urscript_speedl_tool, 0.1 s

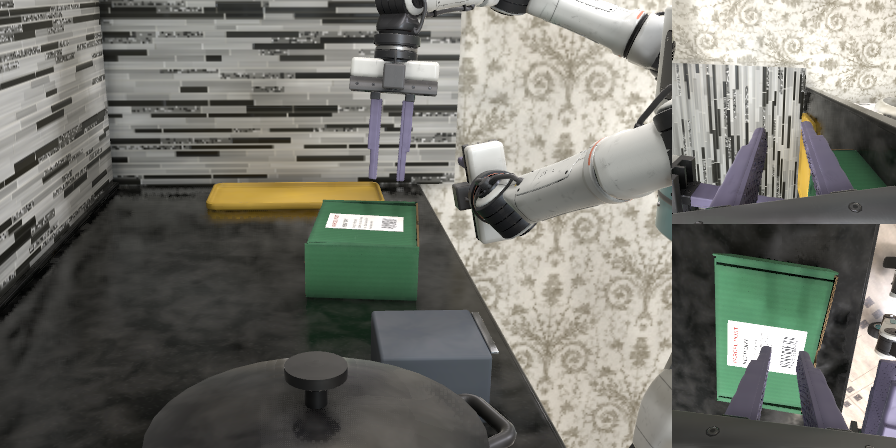R 77 272 1191, -7 98 -17, 99 6 -9, 30. L 200 277 1177, -1 10 99, 19 98 -10, 40. Base. Camera 1291, 0 28 96, 100 0 0

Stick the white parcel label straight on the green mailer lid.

speedl(in_tool([0.104, 0.028, -0.075, 0.00, 0.00, 0.00]), a=5) # right
rq_move(196) # right
speedl(in_tool([0.002, -0.002, -0.004, 0.00, 0.00, 0.00]), a=5) # left
rq_move(175) # left
set_base([0.000, 0.000, 0.00])
